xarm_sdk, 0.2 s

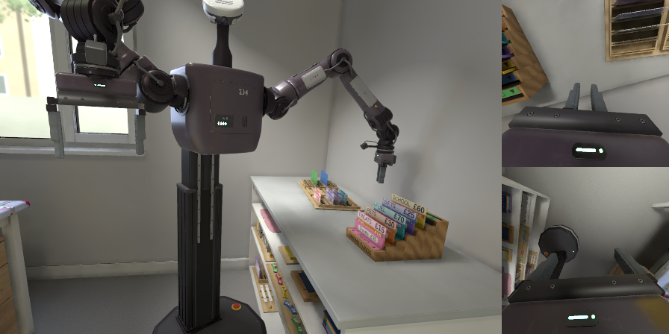R 319 -382 1134, 0 0 -100, 0 -100 0, 110. L 312 663 961, -1 0 -100, -65 76 0, 20. Base. Camera 820 -428 1198, -79 59 -19, 59 81 4
right.set_servo_cartesian([318.8, -382.4, 1134.4, -180.0, 0.1, 0.0])
right.set_gripper_position(850)
left.set_servo_cartesian([311.8, 662.6, 961.1, 179.8, -0.3, -139.7])
left.set_gripper_position(155)
base.move(0.0, 0.0, 0.0)

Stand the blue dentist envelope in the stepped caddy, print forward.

right.set_servo_cartesian([318.6, -382.2, 1134.4, -179.9, 0.1, 0.0])
left.set_servo_cartesian([296.3, 677.5, 958.4, 180.0, -0.2, -149.2])
